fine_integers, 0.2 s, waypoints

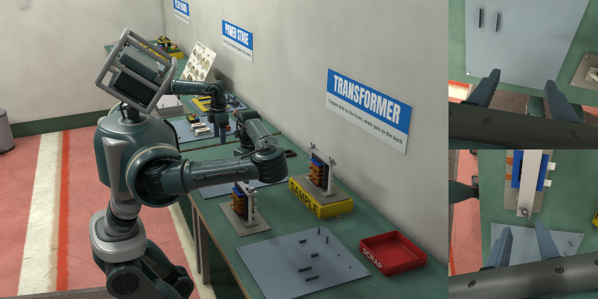R 383 -83 1009, 1 0 -100, 93 36 1, 34. L 406 297 997, 0 0 -100, 0 -100 0, 67. Base. Camera -149 -1358 1776, 29 85 -43, 94 -34 -4
38321,-8315,100868,17801,25844,126,3448,40649,29657,99670,31409,-72,-19,6726,0,0,0

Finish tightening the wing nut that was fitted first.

37868,-12791,101673,17747,25954,6,3448,40634,29551,99712,31428,1,4,6726,46,-3,1
